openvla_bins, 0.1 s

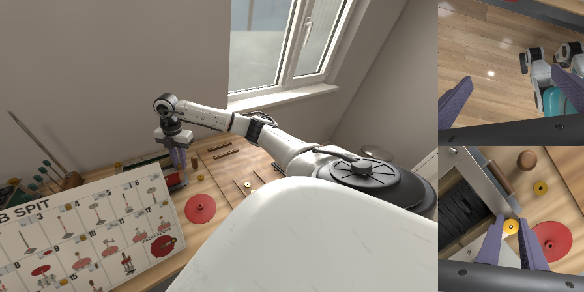R -161 79 607, 0 79 61, 96 18 -23, 23. L -312 276 -36, 0 79 61, 61 -48 62, 128. Base. Head -52 38. Camera 561, 0 -79 -61

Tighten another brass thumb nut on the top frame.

128 128 128 128 134 132 0 128 128 128 128 128 128 255 128 128 128 128 128
